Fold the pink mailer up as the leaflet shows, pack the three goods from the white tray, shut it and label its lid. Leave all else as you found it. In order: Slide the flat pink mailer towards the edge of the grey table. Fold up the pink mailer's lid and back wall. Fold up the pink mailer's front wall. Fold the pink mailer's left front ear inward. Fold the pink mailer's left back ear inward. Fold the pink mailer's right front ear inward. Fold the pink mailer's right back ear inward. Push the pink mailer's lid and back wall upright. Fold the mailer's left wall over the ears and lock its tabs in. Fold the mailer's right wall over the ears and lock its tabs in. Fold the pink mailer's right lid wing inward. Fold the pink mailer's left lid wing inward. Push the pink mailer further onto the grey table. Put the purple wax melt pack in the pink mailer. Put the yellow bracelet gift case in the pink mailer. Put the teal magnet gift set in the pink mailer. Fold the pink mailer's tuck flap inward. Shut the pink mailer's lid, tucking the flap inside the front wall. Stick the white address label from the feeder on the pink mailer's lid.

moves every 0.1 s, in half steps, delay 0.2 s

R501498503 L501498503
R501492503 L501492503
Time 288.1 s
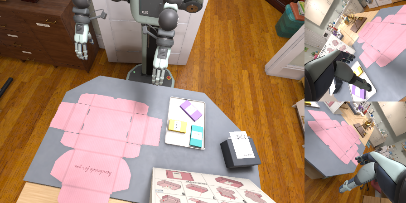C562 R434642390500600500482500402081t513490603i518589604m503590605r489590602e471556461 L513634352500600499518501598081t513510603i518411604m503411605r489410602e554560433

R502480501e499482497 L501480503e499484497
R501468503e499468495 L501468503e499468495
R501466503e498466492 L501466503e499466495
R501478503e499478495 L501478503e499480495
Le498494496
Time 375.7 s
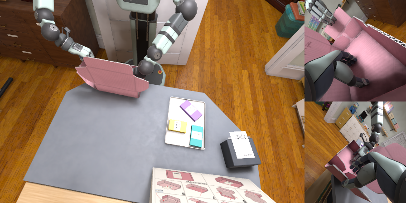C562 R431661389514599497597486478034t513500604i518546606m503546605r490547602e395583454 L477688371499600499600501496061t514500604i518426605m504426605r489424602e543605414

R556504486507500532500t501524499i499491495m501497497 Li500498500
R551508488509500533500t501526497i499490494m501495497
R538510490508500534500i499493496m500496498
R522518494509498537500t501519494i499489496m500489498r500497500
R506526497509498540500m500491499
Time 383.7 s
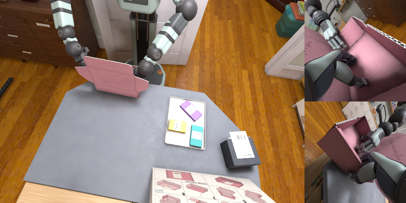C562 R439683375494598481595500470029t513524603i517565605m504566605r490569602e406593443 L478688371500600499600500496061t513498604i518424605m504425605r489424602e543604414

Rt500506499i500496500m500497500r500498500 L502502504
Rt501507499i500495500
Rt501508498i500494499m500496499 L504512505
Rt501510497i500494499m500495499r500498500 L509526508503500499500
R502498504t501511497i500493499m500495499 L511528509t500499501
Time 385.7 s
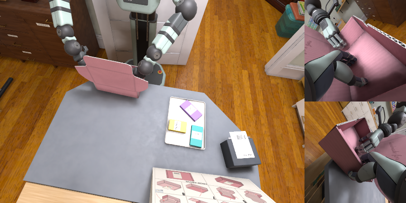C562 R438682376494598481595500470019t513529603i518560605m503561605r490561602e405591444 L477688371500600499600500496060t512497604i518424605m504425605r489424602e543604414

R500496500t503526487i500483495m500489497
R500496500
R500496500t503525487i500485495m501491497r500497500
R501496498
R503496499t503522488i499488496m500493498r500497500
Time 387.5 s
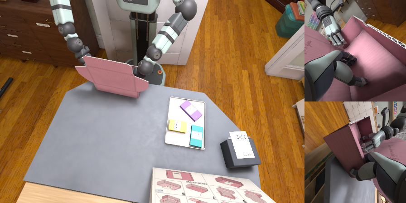C562 R437682376488592462595500470005t513536602i517552604m503554605r490556602e404588446 L477688371500600499600500496060t511497604i518424605m503425605r489424602e543604414

R498510503471502511500t500508497i499495499
R496514502479502509500t500507497m501495498
R497518501484500507500i500495499
R496522502488500505500t500507498
R496528502t500507498i500496499m500496499
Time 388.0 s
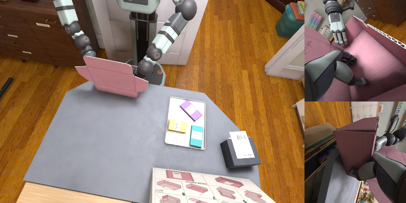C562 R437683376480575437595499470005t513536602i517553605m503554605r490556602e403589446 L478688371500600499600500496060t511497604i518424605m503425605r489424602e543604414

R495534504t501508497i500496498
R495538504
R494542503
hold
Rt502509497
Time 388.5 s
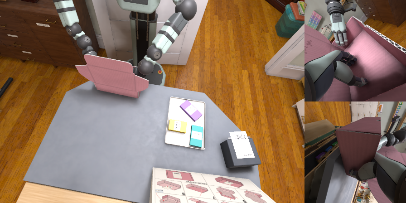C562 R437683376480572434595498469006t512534603i518552604m504553605r490554602e403590446 L478688371500600499600500496059t511496604i518424605m503424605r489424602e542605414

hold
hold
R494524503t501504499i500498500m500499500 L506528501503500499500
R494508503t501500500i500501500m500500501r500501500 L506528501504500498500
R494496503t500499500m500501500e489496507 L508528502504500498500
R494486503t500499500r500501500
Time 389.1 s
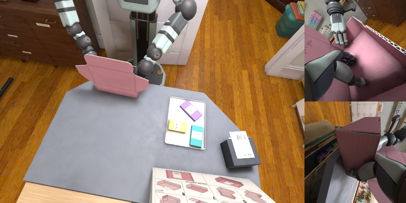C562 R437683376479573435595499469006t512534603i518552604m504553605r490554602e403590446 L478688371500600499600500496059t510496604i518424605m503424605r489424602e542605414

R497480505t499499500i500500499m500500499r500501500
R500480507499498502500t500498500i500500499m500500499r500501500
R504466514516494496500t500494500i500504500m500504499r500505500
R508448518535492490500t500487501i500510501m500509499r500509500
R509440521544490488500t500483501i500515501m500512500r500511500
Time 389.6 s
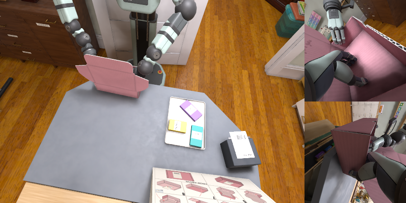C562 R437679377479571433595500470010t512532603i518555604m504556605r490557602e402586448 L477688371500600499600500495059t511497605i518425605m504425604r489424602e542604414

R509442521543492485500t501483501i500515501m500512500r500511500
R497454521536512472500t501486501i500511501r500509500
R479468520532536461500t501491500i500505500m500504500r500505500
R459474523531546453500i499500500r500501500
R446480527530546452500
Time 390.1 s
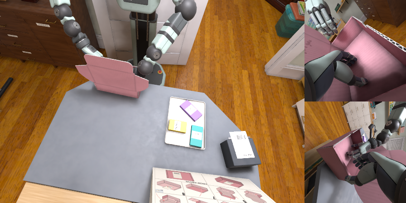C562 R439666383492591459597497475042t512515604i518570605m504568605r490569602e401575456 L477688371500600499600500495059t511497605i518425605m504425604r489424602e542604414

R438482524530546452500i500498500
R437484522529546454500i500498500e431536557
R445488519531548453500
R457492515530548452500
R474494506523550456500
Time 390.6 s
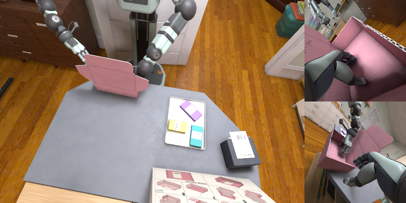C562 R425659391526595485565472430050t513508604i518571605m504571605r490572602e382582470 L477688371500600499600500495059t511497605i518425605m504425604r489424602e542604414

R491496500518554460500
R500496493517558462500
R500498488515558462500
R498500483515560462500
R500500479515560462500
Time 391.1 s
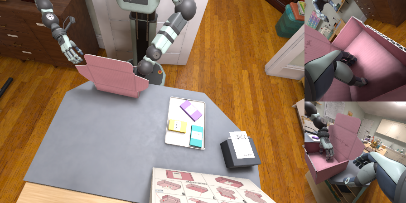C562 R419657393555582485516472405050t513508604i517571605m504571605r490572602e371590482 L477688371500600499600500496059t511497605i518425605m504425604r489424602e542604414

R502500476514562464500
R501500470513560466500
R501498454509558473500
R502496436504558484500
R509496424501556494500e572470405
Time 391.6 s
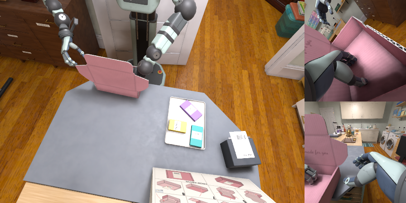C562 R418656386566561456449493414050t513508604i517571605m504571605r490572602e371591480 L477688371500600499600500496059t511497605i518425605m504425604r489424602e542604414

R521494420501554498500e590478395
R542494443500540500500e593488406
R561494470499530502500
R557496493500526500500
R546496508500526500500
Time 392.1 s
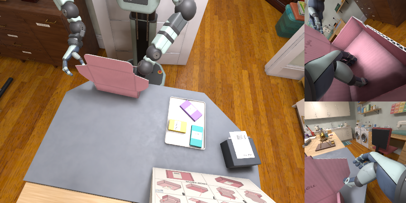C562 R420654369545557431416500446050t513508604i517571605m504571605r490572602e391585457 L477688371500600499600500495059t511497605i518425605m504425604r489424602e542604414

R536498530502528501500
R531498547502528501500e585488468
R534496549r500498500e581476484
R539498541499500502500e564472497
R543502529500484500500r501495500e534472508
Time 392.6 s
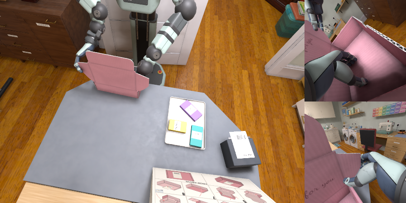C562 R432653371526558423405500468050t513508604i517571605m504571605r489574602e412584444 L477688371500600499600500495059t511497605i518425605m504425604r489424602e542604414

R545504519503470499500m500498500
R546508508502460501500r501496500
R546512496500458500500r500499500
R545512482501460498500i501496500r500501500
R539510467501466498500i501495500
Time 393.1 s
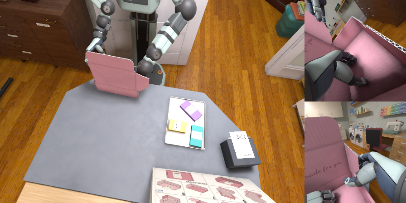C562 R444653380535557426410500457052t513508604i517573605m504571605r489570602e417578447 L477688371500600499600500495059t511497605i518425605m504425604r489424602e542604414

R527502453500478500500i501494500
R515500446i501496501r500501500
R504500449500496500500
R497502457
R496500475i500502500
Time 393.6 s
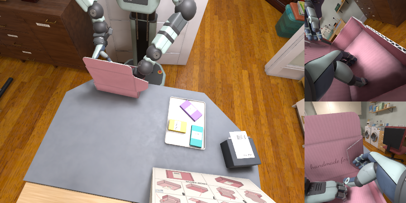C562 R454655371555557439425500433048t513508604i518568605m504570605r489571602e408582447 L477688371500600499600500496059t511497605i518425605m504425604r489424602e542604414

R499500490i500503500m500501500
Ri500504500
Ri500505500
Ri500506500m500502501 L501502498500500500500
hold
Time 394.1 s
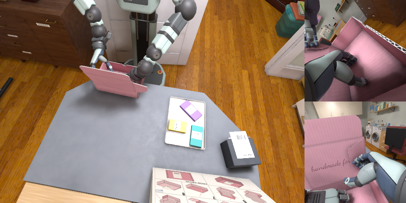C562 R453655366555557439426500433047t513508604i518567606m503569605r489571602e409583447 L477688371500600499600500496059t511497605i518425605m504425604r489424602e542604414

Ri500506499
hold
Rm500499499
Ri500503500 L501498503
hold
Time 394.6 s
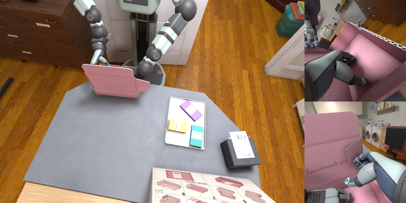C562 R453655365555557439426500433051t513508604i518571605m503571606r489571602e409583447 L477688370500600499600500496059t512496605i518424605m503424605r489424602e542604414

Ri500502501
hold
L501498503
Ri500501500
Ri500499500
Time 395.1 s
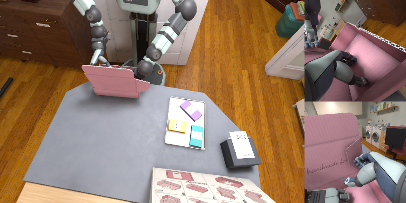C562 R453655365555557439426500433051t513508604i518573605m503570605r489571602e409583447 L477688370500600499600500496059t512496605i518424605m503424605r489424602e542604414

hold
Ri500498500
Rt500501500i500501500
R500500523500494500500t500503500i500498500m500497500r500497500
R498502552500484500500i500496500 Lt500502500i500499500m500499500r500498500
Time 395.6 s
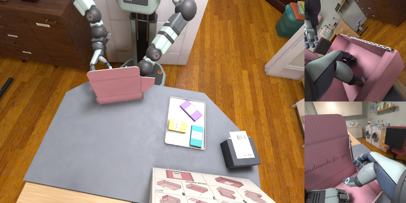C562 R453655365555557439426500433051t513508604i518572606m503570605r489571602e409583447 L477688370500600499600500496060t512496605i518424605m503424605r489424602e542604414

R479502564500474500500i500496500 Lt500503500i500497500m500498500r500497500
R455502562503466499500i500501500m500500501 Lt500503500m500497500
R433498554501460498500t500506500i500499500m500499500
R412496544499454497500t500501500i500498500m500500501
R417496552498454499500m500499500
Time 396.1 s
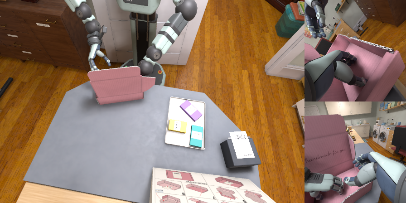C562 R449656377565558451439500421045t513511604i518569606m503568605r489568602e395581456 L477688370500600499600500496064t512499605i518422605m503423605r489422602e542604414

R444498574498462499500
R474498582500466504500t500498500e453516574 L508506507
R494496570500468512500 L514514512501500498500
R515496546500470528500 L518486522507492500500
R534500517500470544500m500501500 L519438532513482505500m501502501
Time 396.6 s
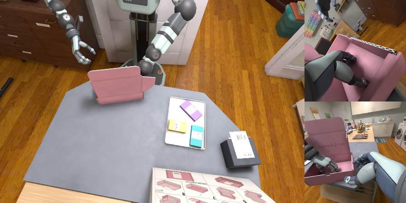C562 R432656395578558478473499404043t513512604i517568606m503567606r489568602e373588479 L477688370500600499600500496066t512499605i518422605m503421605r489421602e543604414

R551502499499472555500 L524394530519470515500
R564502493498472556500 L532382532529456521500
R571504488498472556500 L549400523535446527500
R568508481498472556500 L567440508537444528500
R566512469499472555500 L592466493539442529500e613540544
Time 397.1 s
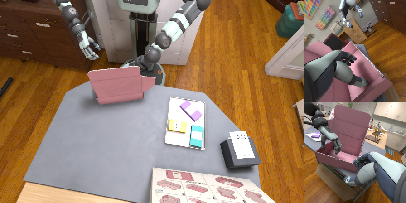C562 R441657400552585496502494400044t513511604i517568606m503568606r489568602e386573474 L482669378488598513598509520066t512500605i518422605m503421605r489421602e559593419

R566518453500472557500 L618478482540438530500
R561532442499478543500 L621486482540438530500
R551546439498488524500 L602490487538440531500
R528562442499494511500 L566494485531436527500
R507576451 L532496479522430522500
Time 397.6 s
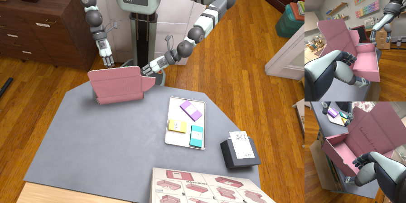C562 R458662389505600502529501404044t513511604i518568606m503568606r489568602e421565456 L508658377448581528565516574066t512500605i518421605m503421606r489421602e590602434

R497578466 L513496468517426519500
R496572479 L504498456517424519500
R497558489497500501500 L495498449513428517500
R499546495 L484496443509432512500
R498532499 L469496434506434506500e436480431
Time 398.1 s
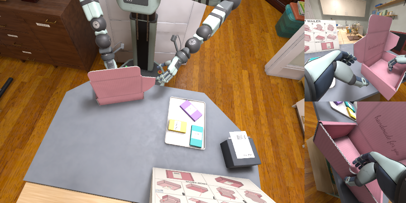C562 R462680378500600502531502405045t513511604i518568606m503568606r489568602e429582442 L517657369423563502508506599066t512500605i518421605m503421606r489421602e601609445

R495522504 L450494423503438502500e404474413
Ri500503500 L452496438500456500500
Ri500504500 L473498471498480499500
R496520507
Rt499501500i500506501m500503501
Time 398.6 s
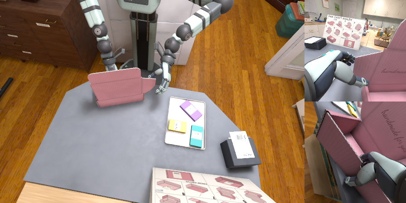C562 R462687375500600499531499405042t513510604i518564605m503566605r489568602e430586439 L510656349430557457447499585066t512500605i518421605m503421606r489421602e583604428

Rm500504501
Ri501507501 L497500498
R496512507t499499500i501509501m500506501r500501500
R494486510i501510502m500506502
R495454513m500506501
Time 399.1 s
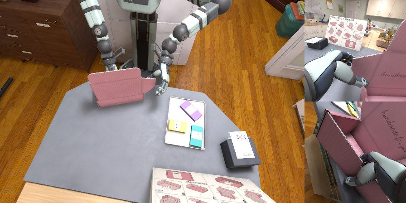C562 R462687375500600498531498405042t512511604i517565604m503566604r489568602e430586439 L510655348431557455445500584066t512500605i518421605m503421606r489421602e582604427

R498422508t500499500i500502500m500501500r500501500
R498410508t501499500i499496499m500498499
R499422502i499495499
R499442490500494500500m500498500
R499466469501472498500
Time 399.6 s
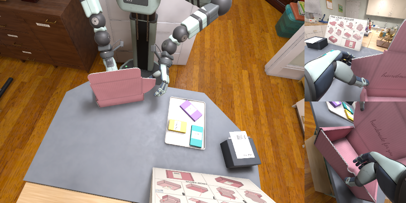C562 R461673377499600501531501405049t512510604i518573606m503571605r489569602e429576446 L509656347431557455445500584066t512500605i518421605m503421606r489421602e582603427

R497488452503454499500
R497518445500450500500
R499544449498456499500
R501570466500474500500
R501582482500490500500
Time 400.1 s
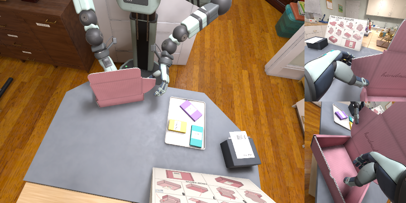C562 R461666367499600501557502418047t513510604i517570605m503570605r489569602e427580443 L509656347431557455445500584066t512500605i518421605m503421606r489421602e582604427

R501574494
R500558500
R499542502
R499528502
hold
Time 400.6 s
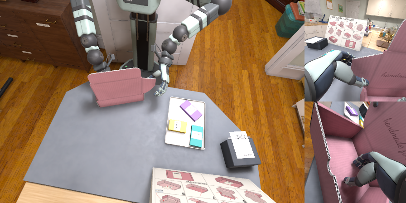C562 R462685361499600502566502425047t513510604i517569605m503570605r489569602e428598435 L509656347431557455445500584066t512500605i518421605m503421606r489421602e582603427

R494520506
Rm500502501
Ri500502501
Ri500503501m500503501 L497500501500496500500i500503500m500502500r500502500
R494524506502502501500 L494500503501480498500t500497500i500506500m500505500r500505500
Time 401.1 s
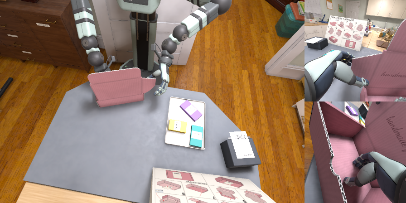C562 R462687361500600500566500425046t513509604i518568605m504568605r489569602e427600435 L509656348431557455445500584066t512500605i518421605m503421606r489421602e582604427

R494526506 L488500505503464499500
Ri500504501m500503501 L484498504500456500500i500505500m500505500r500505500
R494526506503500502500i500505501m499503501 L484500504500454500500t500497500i500503500m500504500r500504500
L482500508501454498500t500497500
Rt499501501m499503501 L478500515501458498500t500497500e364474475
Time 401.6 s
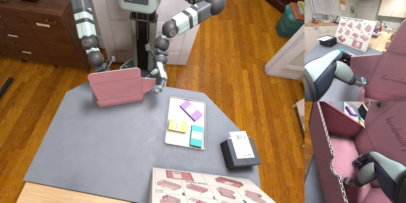C562 R462687361501600499566499425046t513509604i518567605m504568605r489569602e427600435 L508655349443558441428499569058t512497605i518427605m504426606r489426602e571602421

Ri499506500 L476498526501462498500t500497500e346424504
L481492533499464497500t501500500i500502500m500501500e351414528
Ri499507499 L483490541498468499500t501494500i500505500m500503499r500505500e368436537
L478494547500478500500t501487499i500509500m500505499r500502500e391454541
Rt498501500 L471498543501492498500t501486499i500509500e424468537
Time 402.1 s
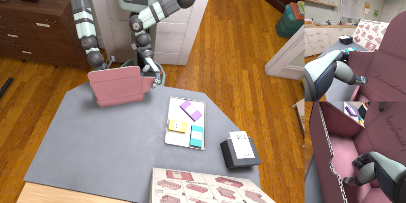C562 R462686361501600499566499425047t513510605i518568606m503570605r489569602e427600435 L503655354467558425408500540052t512494605i518429605m504429606r489428602e535590418

Rt499503500i500499500m501500500 L463500536501506498500t499503499i500496500m500498500r500501500e448476530
Rt500508499i500494500m500498500 L459504527501522498500t499508500i500492500e468472528
Rt500513498i500491500m500496500 L456506516500534500500i500491499m500497500e480468528
Rt500514498 L453508505502540501500m500499500e495472520
Rt500513499 L453510494503542499500e518484505
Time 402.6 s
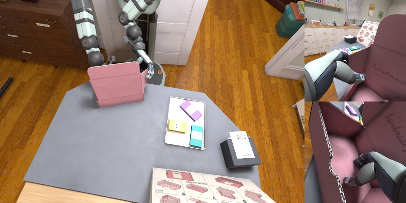C562 R462687361500600499566500425049t514509605i517573605m503569605r489569602e428600435 L495654364468557424408500539046t513488604i518430605m503429605r489429602e517580427

R496526507t500508500m500498500 L457512478502538501500i500503501e530496492
Rt500504500 L462508462502530501500i500507501m500501500e532504484
Rt500501500i500496500m500501500 L474502453500518500500i500508501
Rt499500500 L489500450i501506501
Rt499499500i500498500 L499500453i501504500
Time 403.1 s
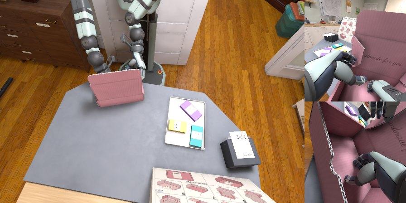C562 R462687361500600499566499425042t513514604i517570605m503567605r489569602e427600435 L483656361445558440426500567053t512492604i517425605m503428605r489429603e520577428

L502500460i501501500
Rt499498501 L502502476i501499500
hold
L499500497i500498501m500499501
Rt499497501i500499501 Li500497501
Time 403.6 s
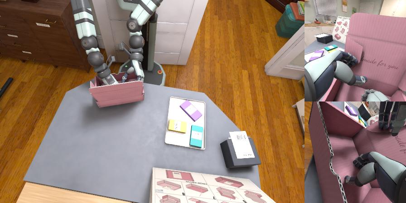C562 R462687361500600499566499425042t513513604i517569605m503567605r489569602e427600435 L482656350444557441428500569048t512492604i518433605m503430605r489429603e522580425

R498502499500500500500 Li500496500
hold
Li500495500
Li500494500
R499502506
R501498503500500500500 Li500494499
